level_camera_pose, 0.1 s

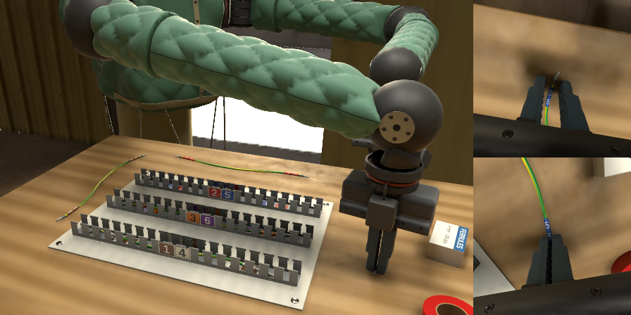R 197 365 485, 0 100 0, 86 0 -51, 3. L 272 365 732, 0 100 0, 92 0 -39, 19. Camera 1177, 0 40 92, 100 -1 0
R549591371500600500586500449003 L568591433500600500592500461019

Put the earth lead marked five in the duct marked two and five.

R549592371500600500586500449000 L568592433500600500592500461000
